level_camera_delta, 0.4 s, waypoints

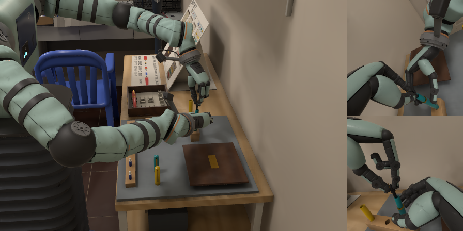R 66 572 1025, -10 43 90, 99 5 9, 22, tips 13 21 104, 20 56 105, 5 56 105. L 71 522 1028, -1 100 -2, -65 1 76, 0, tips 14 -32 104, 14 -45 105, 6 -38 53. Base. Camera 661, 0 48 88, 100 0 0

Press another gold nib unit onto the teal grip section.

R501500498502500501490t500504500i500493500m500493500 L500510498502500501501t500494498i501506498m500500500 B500500500
